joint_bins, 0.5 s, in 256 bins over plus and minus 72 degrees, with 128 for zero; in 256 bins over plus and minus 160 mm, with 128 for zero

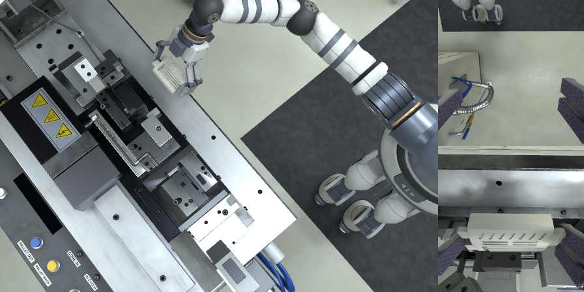R joints 167 85 51 67 -85 -85 -19, 384 -624 124, 58 -1 -81, 0 100 -1, 114. L joints 160 38 61 88 -45 -106 44, 330 220 218, 0 0 -100, 0 100 0, 120. Torso joints 440. Camera 564 -190 1206, -14 -19 -97, -77 64 -1

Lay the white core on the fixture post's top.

101 105 158 121 131 124 144 191 126 127 127 128 128 129 127 255 130
